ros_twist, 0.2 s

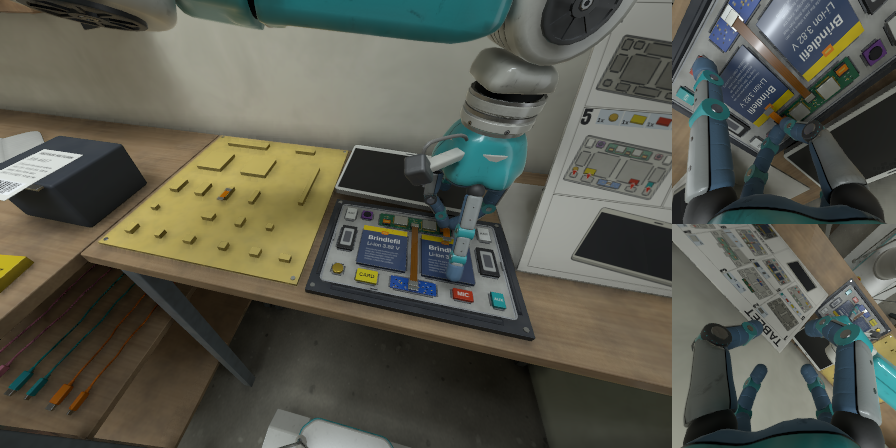R 442 -182 382, 10 -26 -96, 1 97 -26, 60, tips 0 -37 123, 36 0 123, 0 36 123, -36 0 123. L 412 -71 30, 1 0 -100, 1 100 0, 0, tips 0 3 123, 83 0 119, 0 -6 123, -76 0 122. Base. Head 13 46. Camera 156 18 258, 68 16 -72, 22 -97 0

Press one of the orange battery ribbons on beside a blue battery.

right_twist: {linear: {x: 0.000, y: 0.000, z: 0.000}, angular: {x: 0.00, y: 0.00, z: 0.00}}
right_gripper: {position: 0.060}
right_thumb: {thumb_x: 0.000, thumb_y: 0.000, thumb_z: 0.000}
right_index: {index_x: 0.000, index_y: 0.000, index_z: 0.000}
right_middle: {middle_x: 0.000, middle_y: 0.000, middle_z: 0.000}
right_ring: {ring_x: 0.000, ring_y: 0.000, ring_z: 0.000}
left_twist: {linear: {x: -0.002, y: 0.003, z: -0.007}, angular: {x: 0.00, y: 0.00, z: 0.00}}
left_gripper: {position: 0.000}
left_thumb: {thumb_x: 0.000, thumb_y: 0.000, thumb_z: 0.000}
left_index: {index_x: 0.000, index_y: 0.000, index_z: 0.000}
left_middle: {middle_x: 0.000, middle_y: 0.000, middle_z: 0.000}
left_ring: {ring_x: 0.000, ring_y: 0.000, ring_z: 0.000}
cmd_vel: {linear: {x: 0.000, y: 0.000}, angular: {z: 0.00}}
head: {pan: 0.00, tilt: 0.00}
